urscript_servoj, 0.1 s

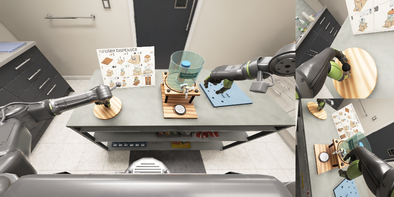R joints 85 83 -69 124 92 -66 -5, 413 -295 277, 12 -12 -99, 71 71 0, 22, tips 15 22 124, 15 72 126, 7 44 74, -10 40 66, -22 39 60. L joints 63 49 -85 105 35 -93 112, 491 282 48, 0 -1 -100, -61 -79 0, 33, tips 15 -22 125, 23 -71 125, 6 -70 125, -10 -40 65, -22 -40 59. Torso joints 461. Base. Head 0 52. Camera 99 -1 603, 62 0 -78, 0 -100 0
servoj([1.4775, 1.4446, -1.1970, 2.1655, 1.6008, -1.1489, -0.0949]) # right
rq_move(198) # right
set_thumb([0.015, 0.022, 0.124]) # right
set_index([0.015, 0.072, 0.126]) # right
set_middle([0.007, 0.044, 0.074]) # right
set_ring([-0.010, 0.040, 0.066]) # right
set_little([-0.022, 0.039, 0.060]) # right
servoj([1.1065, 0.8467, -1.4782, 1.8334, 0.6041, -1.6316, 1.9491]) # left
rq_move(166) # left
set_thumb([0.015, -0.022, 0.125]) # left
set_index([0.023, -0.071, 0.125]) # left
set_middle([0.006, -0.070, 0.125]) # left
set_ring([-0.010, -0.040, 0.065]) # left
set_little([-0.022, -0.040, 0.059]) # left
set_torso([0.461])
set_base([0.000, 0.000, 0.0000])
set_head([0.0005, 0.8994])

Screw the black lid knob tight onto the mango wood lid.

servoj([1.4797, 1.4452, -1.1952, 2.1666, 1.6033, -1.1515, -0.0943]) # right
rq_move(196) # right
set_middle([0.007, 0.044, 0.075]) # right
set_ring([-0.010, 0.040, 0.065]) # right
set_little([-0.021, 0.039, 0.060]) # right
servoj([1.1150, 0.8123, -1.4758, 1.7982, 0.6339, -1.6963, 2.0122]) # left
rq_move(167) # left
set_thumb([0.015, -0.023, 0.125]) # left
set_ring([-0.010, -0.040, 0.064]) # left
set_little([-0.021, -0.040, 0.059]) # left
set_head([0.0003, 0.8980])
